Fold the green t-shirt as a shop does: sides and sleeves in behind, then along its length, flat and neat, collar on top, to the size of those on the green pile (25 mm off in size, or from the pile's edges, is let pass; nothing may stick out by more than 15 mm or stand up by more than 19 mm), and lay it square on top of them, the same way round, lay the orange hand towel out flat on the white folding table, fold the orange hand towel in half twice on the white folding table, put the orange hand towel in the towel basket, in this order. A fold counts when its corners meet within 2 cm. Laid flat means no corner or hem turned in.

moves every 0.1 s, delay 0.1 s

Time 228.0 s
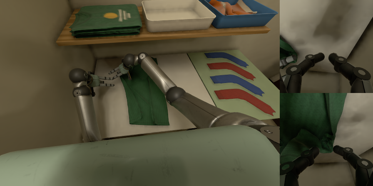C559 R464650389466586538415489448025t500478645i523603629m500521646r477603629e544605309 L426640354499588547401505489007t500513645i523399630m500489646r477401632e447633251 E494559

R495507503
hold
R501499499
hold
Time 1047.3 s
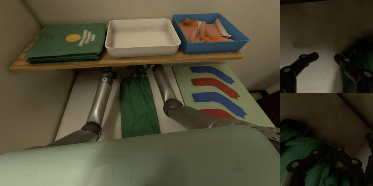C559 R489663397458585532553494584000t500495644i523577645m500507648r477589640e542616296 L446659385496588547600507496028t500524645i523398629m500478647r477398629e440627269 E494559

R505502498501498502500 L512499502
R504501499502498502500 L512499502501501500500
R504502498502498502500 L512499502501501500500
R504502498501498502500 L513500502501501500500
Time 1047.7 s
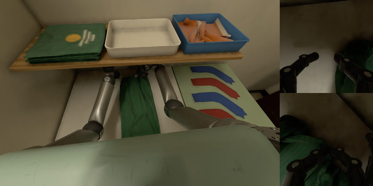C559 R491664397454583533551494586000t500495644i523577645m500507648r477589640e543617296 L451659386497587548600507494028t500524645i523398629m500478647r477398629e442626270 E494559

R505502499501498503500 L514500502501501500500
R505502499502498503500 L514500502501502500500
R505502499502498503500 L515500502501502500500
R505501499502499503500 L515500502501503499500e503498503
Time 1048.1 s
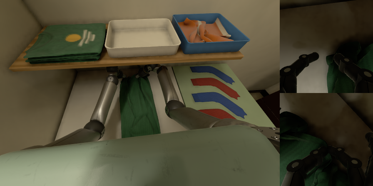C559 R493666396450580533548494587000t500495644i523577645m500507648r477589640e545618295 L458659387498587550599507491028t500524645i523398629m500478647r477398629e444625271 E494559

R505501499502499503500 L514500502501504499500
R505502499501498502500 L512501502500505499500
R504501499501498502500 L513501502500505498500
R503501499502499503500 L512502501500505498500
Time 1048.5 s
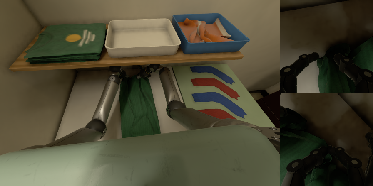C559 R495667397446577534546494588000t500495644i523577645m500507648r477589640e546618295 L463660389502587550599506485028t500524645i523398629m500478647r477398629e445625272 E494559

R503501498501499503500 L512502501500504499500
R503500499501498502500 L510502501500504499500
R503500499501498502500 L509502501500504499500
R502500499 L506501500
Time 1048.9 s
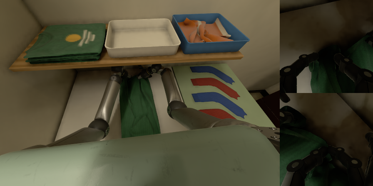C559 R496668396443575534545494589000t500495644i523577645m500507648r477589640e548618295 L468661390507587549598504479028t500524645i523398629m500478647r477398629e449624272 E494559

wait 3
R500499499
hold
L499500499
hold
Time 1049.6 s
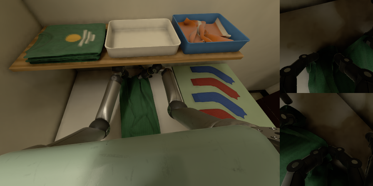C559 R496668396442574533544494589000t500495644i523577645m500507648r477589640e548618295 L469661390508587549597503478028t500524645i523398629m500478647r477398629e450624272 E494559

L499499499
hold
hold
L498500500500497500500
L497500500500495499500
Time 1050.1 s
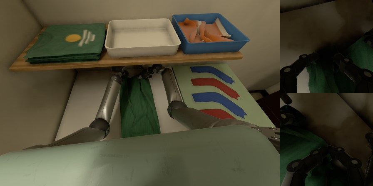C559 R496668396442574533544494589000t500495644i523577645m500507648r477589640e548618295 L469662390508587549597503478028t500524645i523398629m500478647r477398629e450624272 E494559

L497502501500493499500
L498503501500493500500
L498505501500492500500
L499507500500492499500
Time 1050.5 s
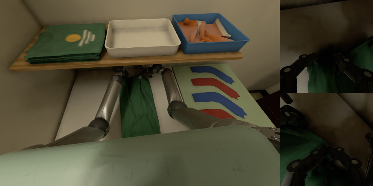C559 R496668396442574533544494589000t500495644i523577645m500507648r477589640e548618295 L467663391504587550599503487028t500524645i523398629m500478647r477398629e449624273 E494559

L500508500500493499500
L500509500500494499500
L500512499500497499500
L500514499501499499500
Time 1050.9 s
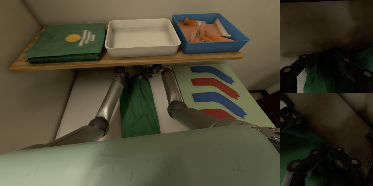C559 R496668396442574533544494589000t500495644i523577645m500507648r477589640e548618295 L467667391500587549600501499028t500524645i523398629m500478647r477398629e449623274 E494559

L500509498
hold
hold
hold
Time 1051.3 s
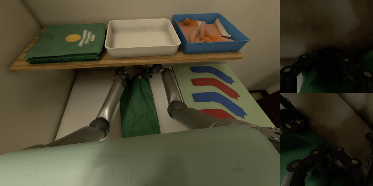C559 R496668396442574533544494589000t500495644i523577645m500507648r477589640e548618295 L467671391500586550600500499028t500523645i523398629m500478647r477398629e450624273 E494559

L499500499
hold
L500500500
L500500500
L500500500
hold
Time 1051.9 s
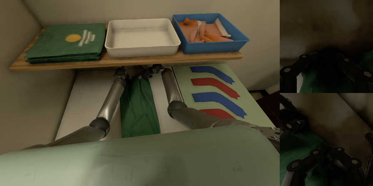C559 R496668396442574533544494589000t500495644i523577645m500507648r477589640e548618295 L467671391500586550600500499028t500523645i523398629m500478647r477398629e450624273 E494559

L500501500t500501499
hold
L499500499
Lt500501500
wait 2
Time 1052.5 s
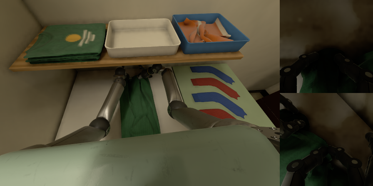C559 R496668396442574533544494589000t500495644i523577645m500507648r477589640e548618295 L467671392500586550600500499028t500524645i523398629m500478647r477398629e450624274 E494559

Lt500501501
hold
L500500499t500500501
hold
Lt500500501
hold
hold
L500501500
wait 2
Lt500499500
Lt500495500m500504500
Lm500505500
L499500499500500500500t500495500
Lt500495500m500505500
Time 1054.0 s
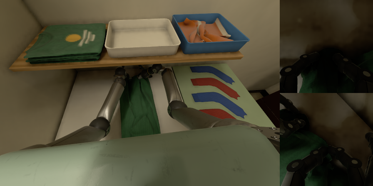C559 R496668397442574533544494589000t500495644i523577645m500507648r477589640e548618295 L467671392501586550600500499022t500521645i523398629m500481647r477398629e450624274 E494559

L499501499t500495500m500505500
Lt500495500m500505500
Lt500495500m500505500
Lt500495500m500505500
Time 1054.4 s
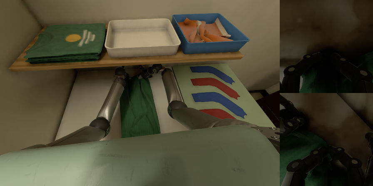C559 R496668397442574533544494589000t500495644i523577645m500507648r477589640e548618295 L467671392501586550600500499011t500515645i523398629m500487647r477398629e450624274 E494559

Lt500495500m500505500
Lt500495500m500505500
Lt500495500m500505500
Lt500495500m500506500
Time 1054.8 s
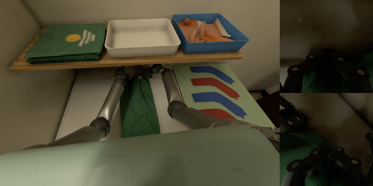C559 R496668397442574533544494589000t500495644i523577645m500507648r477589640e548618295 L467671392501586550600500499002t500511645i523398629m500491647r477398629e450624274 E494559

Lt500494500m500506500
Lt500499499m500508499
Lt500489495i500501501m500516492r500501501
Lt500476487i500504504m500535478r500505504
L500501499t500465478i500506505m500546462r500506505
Lt500464476i500506505m500548459r500506505
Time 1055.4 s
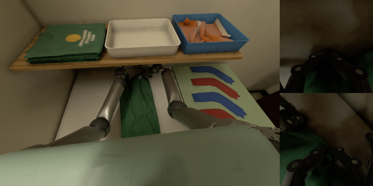C559 R496668397442574533544494589000t500495644i523577645m500507648r477589640e548618295 L467671392501586550600500499000t500511646i523398630m500493648r477399630e450624274 E494559

Li500506505r500506505
L499500499500500501500i500506505r500506505
L499501499500500502500i500507505r500507505
L499501499500500503500i500507505r500506504
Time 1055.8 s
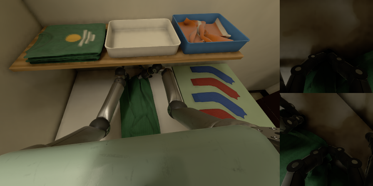C559 R496668397442574533544494589000t500495644i523577645m500507648r477589640e548618295 L467671392500586550600500499000t500510646i523405636m500493648r477406636e450624274 E494559

L500500499500500503500i500504503r500503502
L500501499499500503500i500504503r500504502
L500501499499500504500i500502501r500504502
L499501499500500504500i500501500
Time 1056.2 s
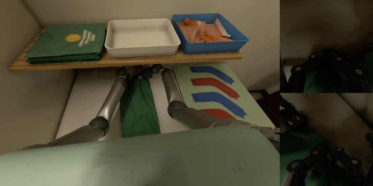C559 R496668397442574533544494589000t500495644i523577645m500507648r477589640e548618295 L467671392497586550600504499000t500510646i523411640m500493648r477411640e449623275 E494559

L499501499500500503500i500499499r500504502
Lr500505502
hold
Lr500504502
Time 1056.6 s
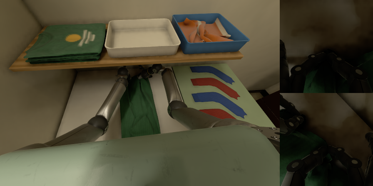C559 R496668397442574533544494589000t500495644i523577645m500507648r477589640e548618295 L467671392494586550600508498000t500510646i523416643m500493648r477417643e448623276 E494559

Lr500503502
Lr500503501
hold
L499501498
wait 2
L498497499
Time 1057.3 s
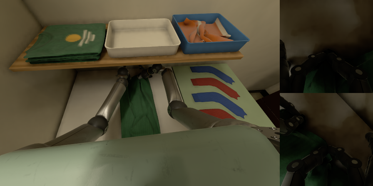C559 R496668397442574533544494589000t500495644i523577645m500507648r477589640e548618295 L467671392494586550600508498000t500510646i523416643m500493648r477423645e448623276 E494559

L497494498
L497491498
L498490498500499501500
L497489498
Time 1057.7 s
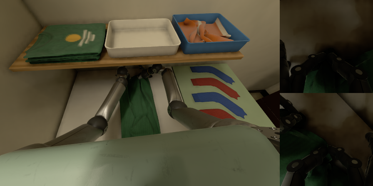C559 R497668396442574533544494589000t500495644i523577645m500507648r477589640e548618295 L466669391493586550600508499000t500510646i523416643m500493648r477423645e447623275 E494559

L496488498501499500500
L496489498501498500500
L496491498
L496491499500499500500
